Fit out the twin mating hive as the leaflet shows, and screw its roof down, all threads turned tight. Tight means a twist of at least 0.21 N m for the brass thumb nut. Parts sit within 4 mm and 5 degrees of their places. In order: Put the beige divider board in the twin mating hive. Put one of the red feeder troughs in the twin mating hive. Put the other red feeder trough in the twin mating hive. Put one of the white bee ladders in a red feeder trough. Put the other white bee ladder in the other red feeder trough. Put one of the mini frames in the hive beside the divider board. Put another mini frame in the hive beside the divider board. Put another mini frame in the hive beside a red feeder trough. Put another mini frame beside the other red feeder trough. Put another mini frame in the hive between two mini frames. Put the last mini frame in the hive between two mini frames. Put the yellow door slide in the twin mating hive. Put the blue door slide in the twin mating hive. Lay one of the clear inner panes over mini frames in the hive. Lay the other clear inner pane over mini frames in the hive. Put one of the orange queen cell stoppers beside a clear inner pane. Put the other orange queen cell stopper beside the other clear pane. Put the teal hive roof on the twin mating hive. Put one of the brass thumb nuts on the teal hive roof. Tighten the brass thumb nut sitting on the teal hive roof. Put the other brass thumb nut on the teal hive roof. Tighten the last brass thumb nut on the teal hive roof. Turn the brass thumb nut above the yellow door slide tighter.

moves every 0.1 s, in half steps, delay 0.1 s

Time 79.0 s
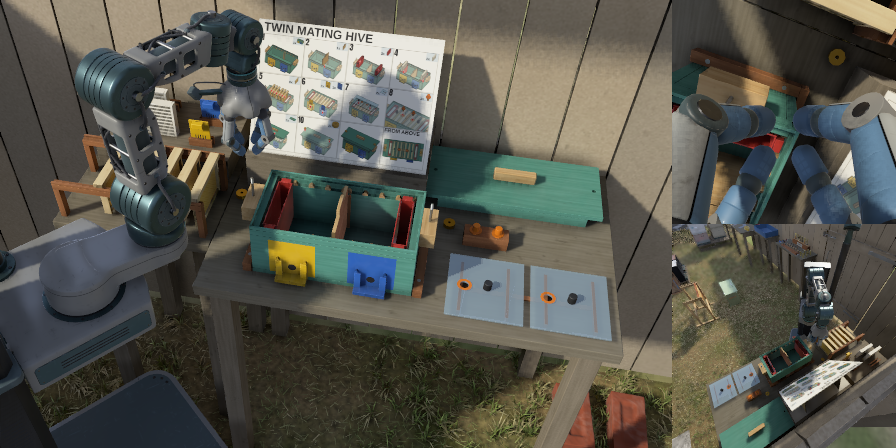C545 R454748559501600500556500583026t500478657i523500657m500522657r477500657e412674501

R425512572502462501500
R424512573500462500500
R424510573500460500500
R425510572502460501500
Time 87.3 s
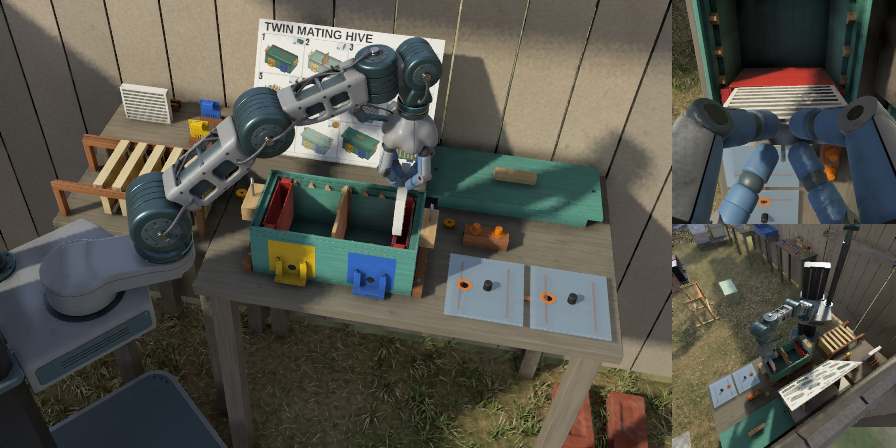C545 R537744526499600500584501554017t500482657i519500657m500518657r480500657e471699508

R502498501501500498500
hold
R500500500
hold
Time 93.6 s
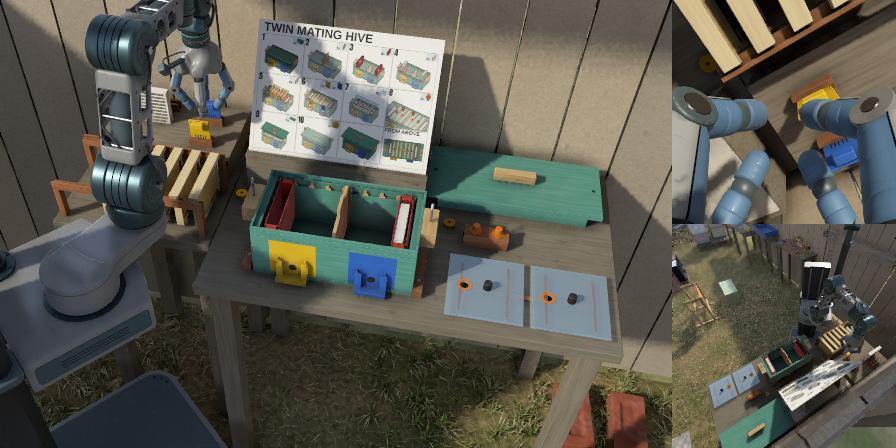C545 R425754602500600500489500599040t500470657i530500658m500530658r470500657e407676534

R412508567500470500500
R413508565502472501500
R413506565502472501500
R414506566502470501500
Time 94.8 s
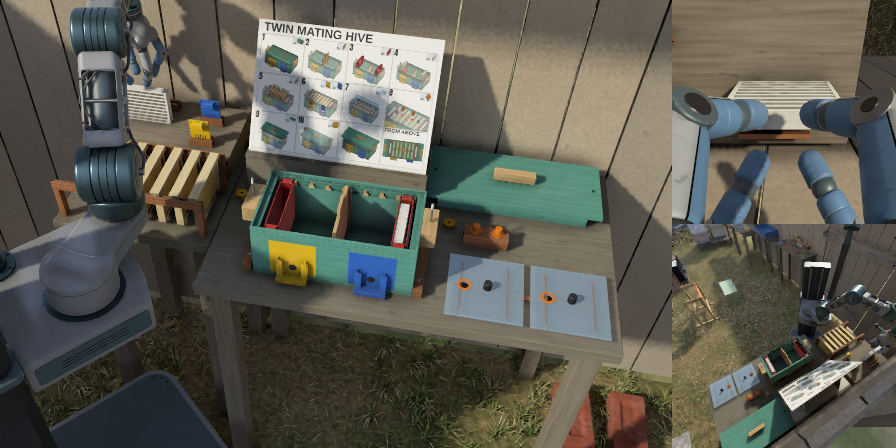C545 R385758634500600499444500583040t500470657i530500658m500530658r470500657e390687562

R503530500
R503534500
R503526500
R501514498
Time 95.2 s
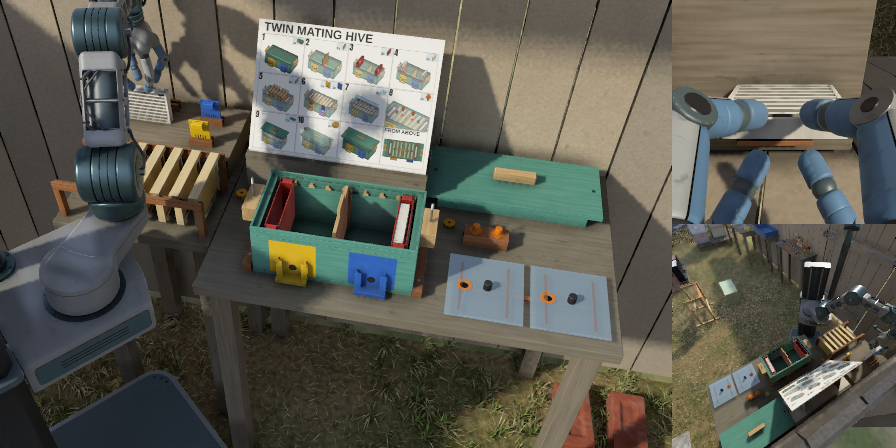C545 R385763634500600499444500583040t500470657i530500658m500530658r470500657e390688563

R500504500
hold
R500500500
Rt500505500i494500500m500493500r506500500
Rt500511500i488500500m500488500r512500500
Rt500511500
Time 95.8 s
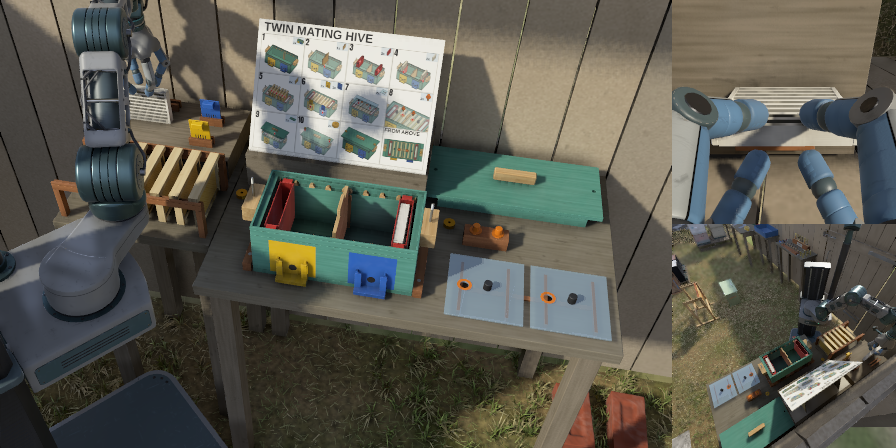C545 R385765634500600500444500583038t500471657i529500658m500529658r471500657e390688563

Rt500506497i489500495m500488495r511500495
R500498500t500502498i494500496m500493496r505500496
R500490500t500505498i491500496m500490495r509500496
R500476500t500506499i490500497m500490497
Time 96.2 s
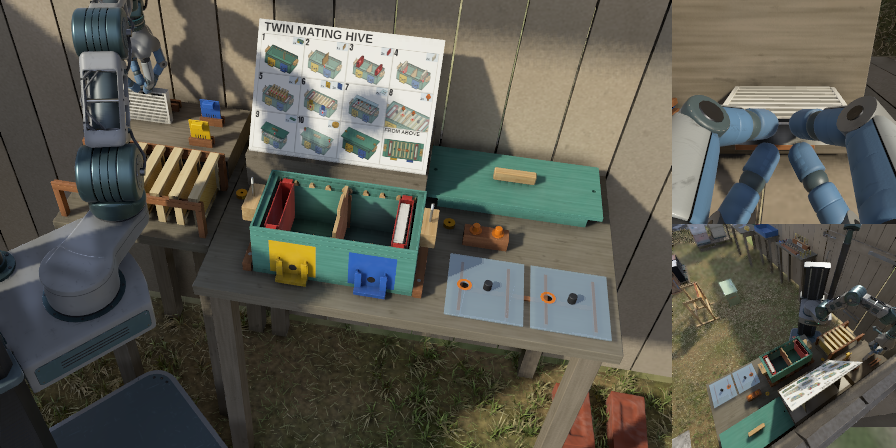C545 R385764634500600500444500583019t500480656i519500656m500519657r482500656e390688563

R500470500t500507498i489500496m500489496r510500497
R500472500t500508497i488500495m500488495r511500496
R500484500t500508496i487500493m500487493r512500494
Rt500509496i485500493m500486493r513500494
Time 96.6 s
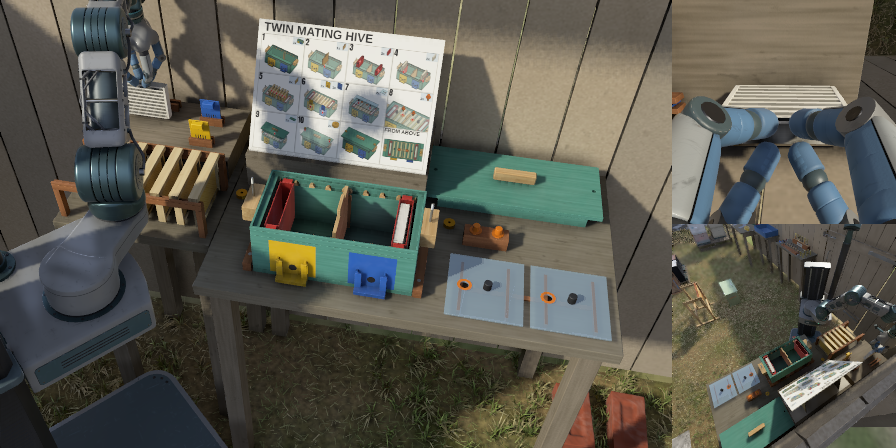C545 R385759634500600500444500583019t500481657i519500657m500518657r482500657e390687562

Rt500510495i484500492m500484492r514500493
Rt500511495i483500492m500483491r515500492
R504496495i482500490m500482490r517500491
R509484474500508500500t500512494i481500490m500481490r518500491
R517472450500516500500t500513493i480500489m500480489r519500490
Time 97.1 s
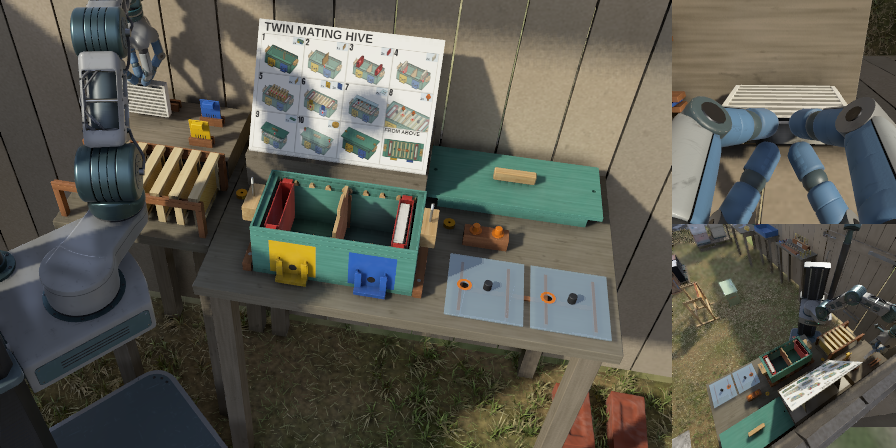C545 R385758633500600500444500583018t500481657i519500657m500518657r482500657e390687562

R524458426500524500500i479500488m500479488r520500489
R529452412500528500500i479500489
R537452406500532500500
R541454404500534500500m500480489r519500490
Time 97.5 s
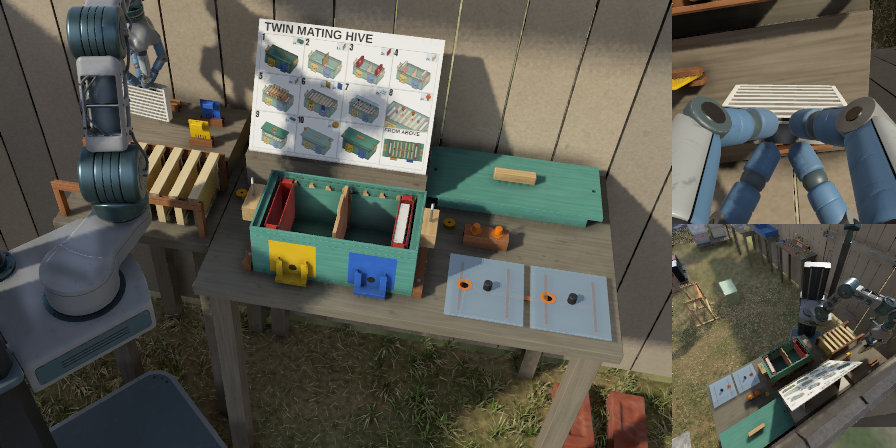C545 R390751619500600500458500591018t500481657i519500657m500518657r482500657e393679547

R545460404497536500500
R548464404497536500500
R554468406497536500500
R560470408497538500500
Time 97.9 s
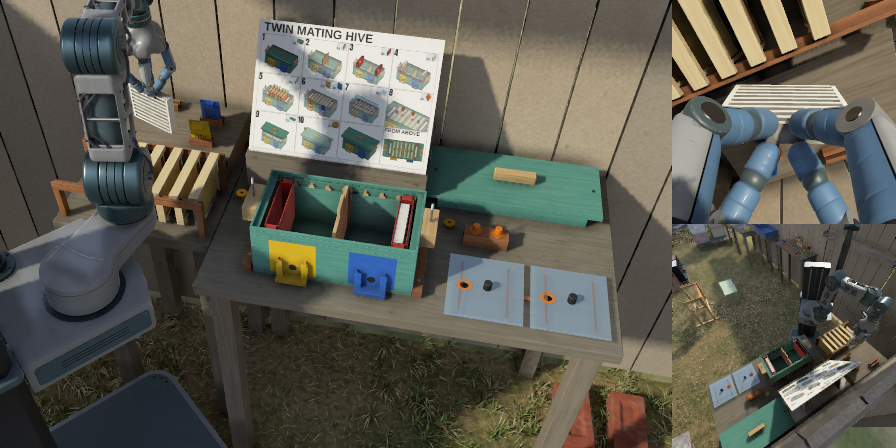C545 R399742599500600501483499599018t500481657i519500657m500518657r482500657e398674526

R565474408497538500500
R568474411498538499500e498506424
R573472414498538499500
R575472421497538500500
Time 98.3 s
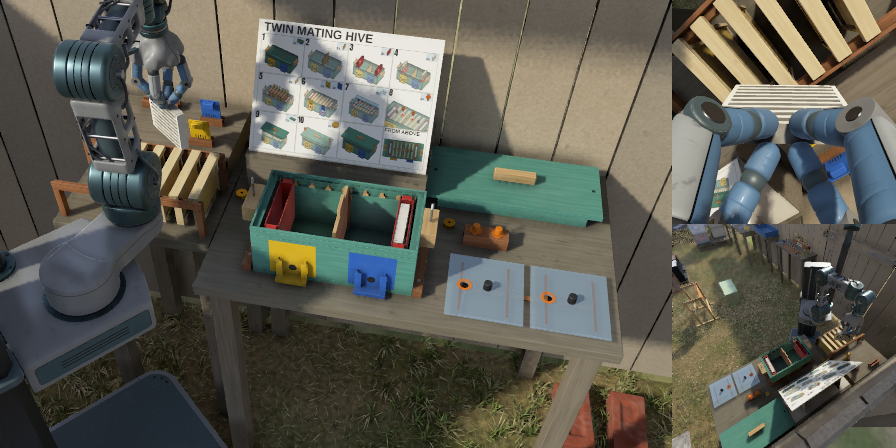C545 R412736580500600501511499599018t500481657i519500657m500518657r482500657e399674508

R580476425497538500500
R583476427499538502500
R587476432500538500500
R592476436500538500500
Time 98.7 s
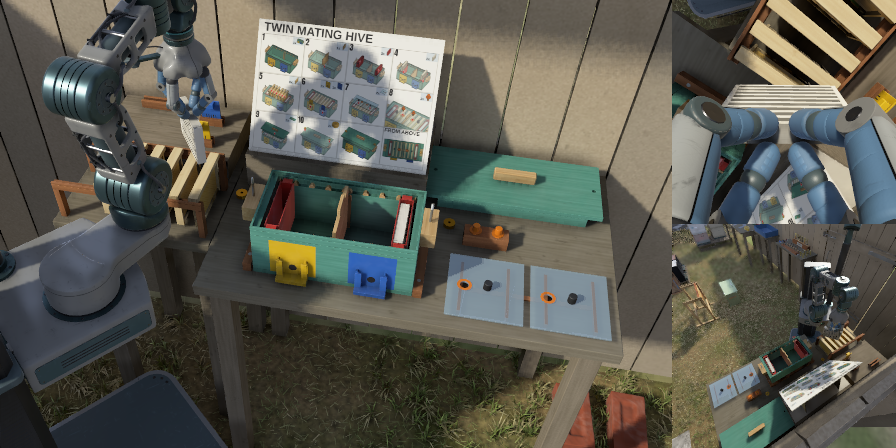C545 R428730563500600500538500593018t500481657i519500657m500518657r482500657e399676498

R595476441497538500500
R596476444497536500500
R598480448498536499500
R595488451500534497500
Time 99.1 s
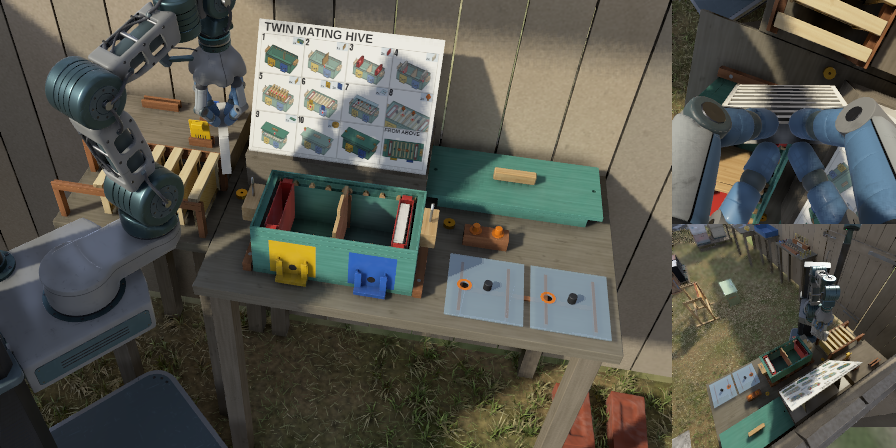C545 R448725550499600500561500579018t500481657i519500657m500518657r482500657e402675497

R581516460500528497500
R566546471500522500500
R551570481500518500500
R542578484501514498500
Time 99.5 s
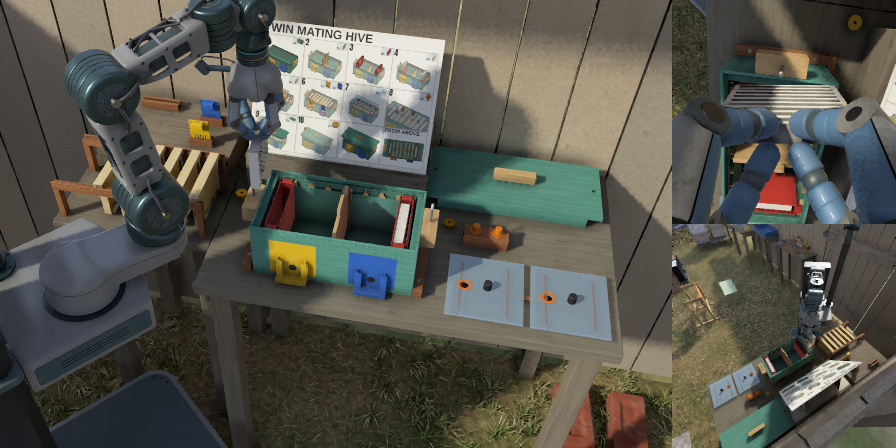C545 R465729541500600500577501564018t500481657i519500657m500518657r482500657e408674499

R531572488501510498500
R523556492501508498500
R512532497
hold
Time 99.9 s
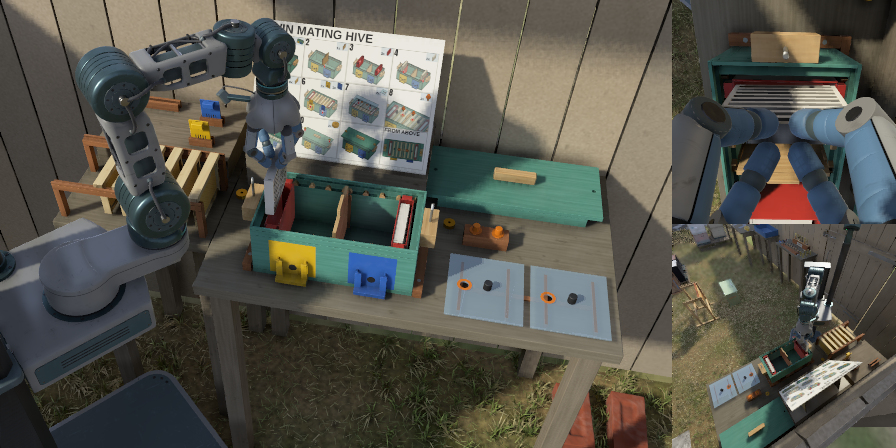C545 R472743538500600500582500557018t500481657i519500657m500518657r482500657e411674500

R498500499498500499500
hold
hold
R502520501
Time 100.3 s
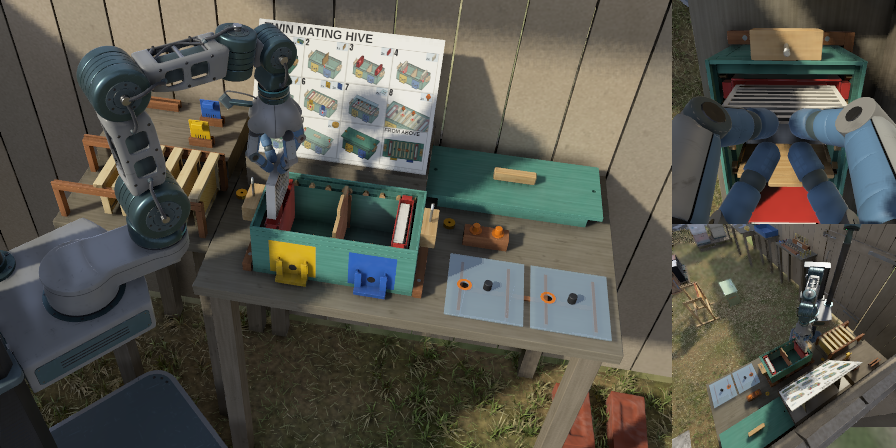C545 R473745538500600500582500557018t500481657i519500657m500518657r482500657e412674500

R503544500
R501564498
R500574497
R498576496
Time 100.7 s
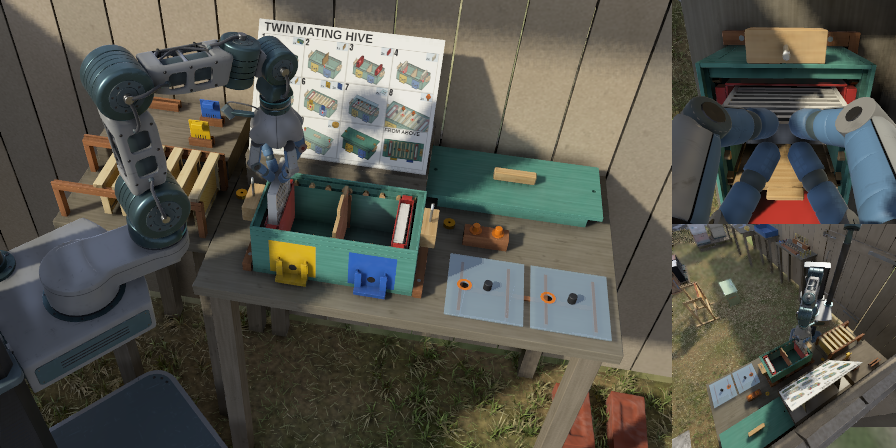C545 R473753538500600500582500557018t500481657i519500657m500518657r482500657e413674501

R498572496
R500556497
R498536499
R498516499
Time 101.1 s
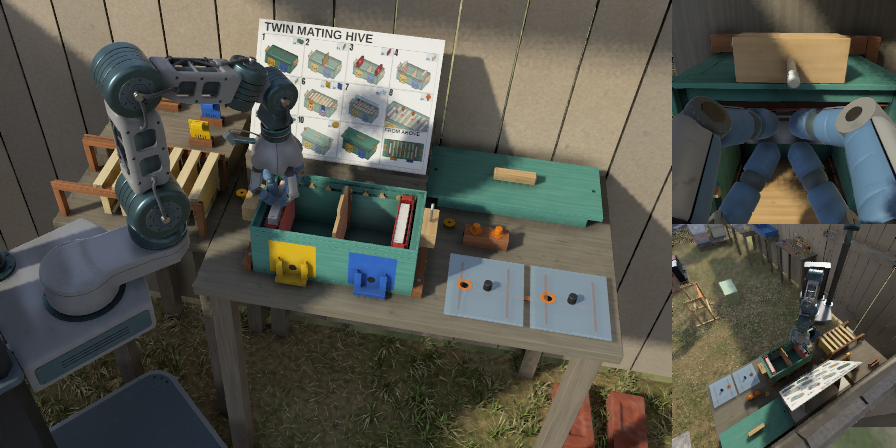C545 R473768537500600500582500557018t500481657i519500657m500518657r482500657e417673503

R500504500
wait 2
Rt500511494i482500490m500482490r517500491
Rt500504497i492500495m500492495r507500496
Rt500496500i503500499m500504499r496500500
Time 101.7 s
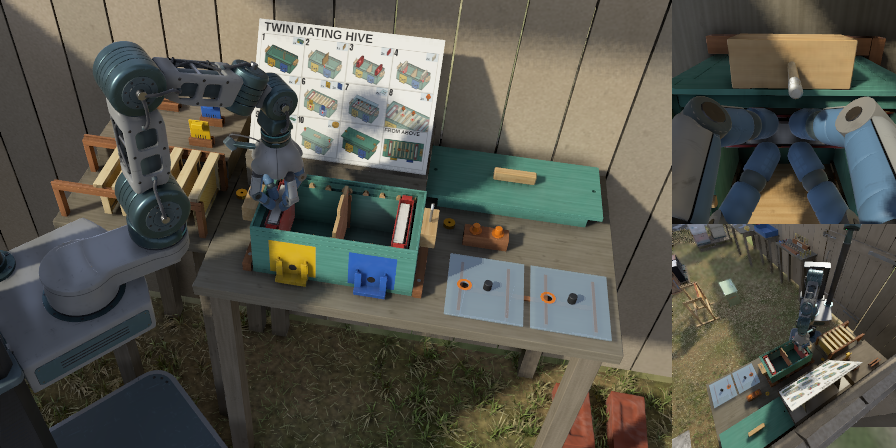C545 R473770537500600500582500557018t500481657i519500657m500518657r482500657e417673504

Rt500493501i507500501m500508501r491500501
Rt500492501i508500501m500510501r490500501
Rt500496501m500506501r494500501
Rt500497500m500504500
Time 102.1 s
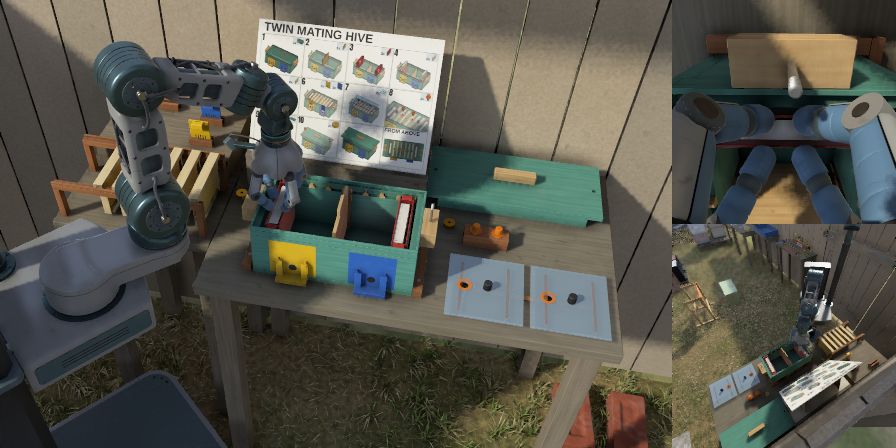C545 R473770537500600500582500557029t500476657i524500657m500524657r475500657e417673504

Rt500497501m500501500
Ri503500501
Rm500499500
R497488500
R494464501i503500502
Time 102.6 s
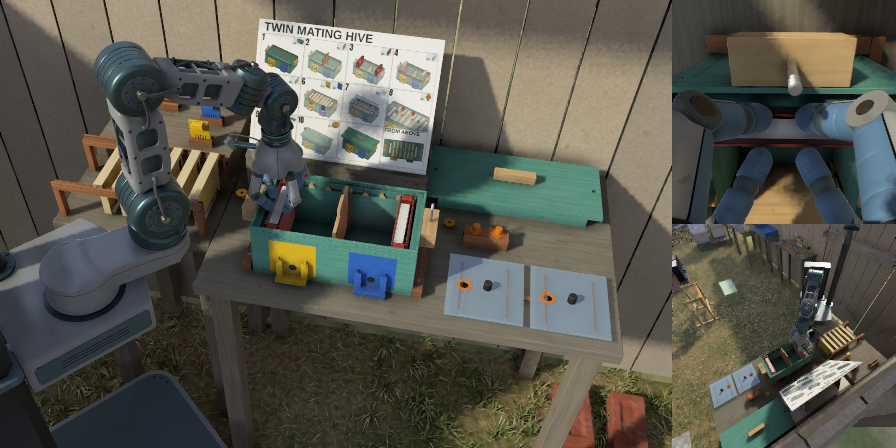C545 R473770537500600500582500557034t500474657i526500657m500527657r473500658e417673504

R490438503t500499501i501500501
R481420506t500501500
R470418508i499500499
R463428510
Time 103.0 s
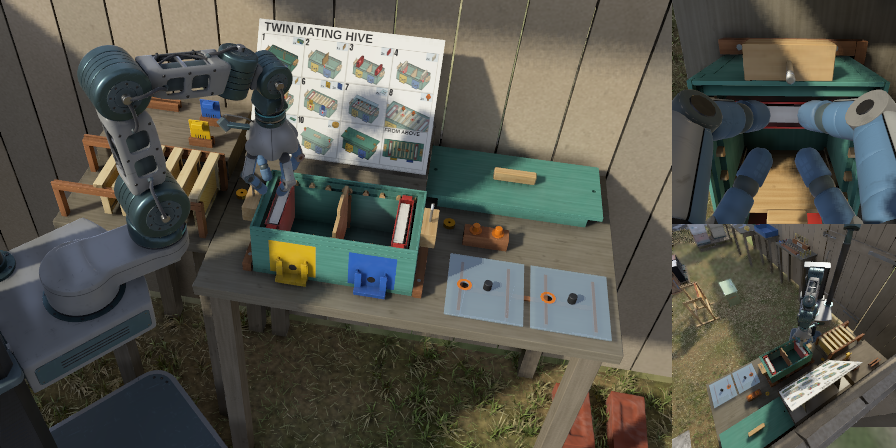C545 R470756538500600500582500557035t500473658i528500658m500526657r473500658e412674501

R455456511
R443488513
R441514513
R448528514
